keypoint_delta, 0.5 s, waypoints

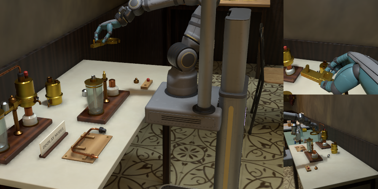R -190 436 1592, -33 74 -58, -87 0 50, 18, tips 12 24 104, 20 54 105, 5 55 105. Base. Camera 733, -1 40 92, 100 3 0

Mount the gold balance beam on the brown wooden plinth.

R495590472521499498543499474t504527489i498485495m499486493 B500500500
